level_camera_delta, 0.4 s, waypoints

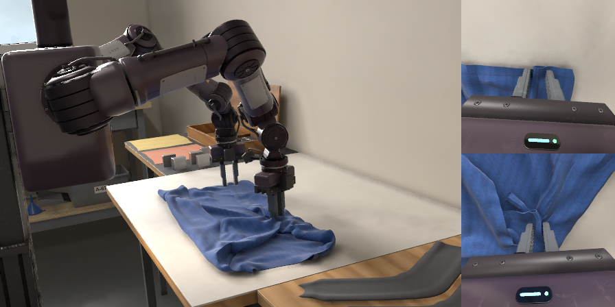R 82 463 1268, 0 100 0, 65 0 76, 15. L -37 470 1641, 1 100 0, 98 -1 19, 26. Base. Camera 1307, -2 22 97, 100 8 0

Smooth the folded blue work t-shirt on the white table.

R499500498500500500494 L502500500500500500496 B500500500
